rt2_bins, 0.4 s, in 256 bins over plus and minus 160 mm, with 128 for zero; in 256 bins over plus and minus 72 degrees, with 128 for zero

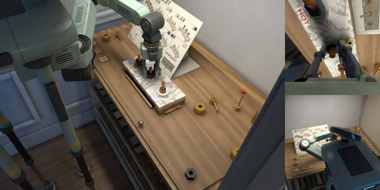R 520 -59 102, 0 0 -100, 93 -36 0, 33. Base. Camera 80 -755 838, 34 59 -73, 87 -50 0

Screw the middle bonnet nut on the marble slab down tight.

0 128 128 129 128 128 104 255 128 128 128
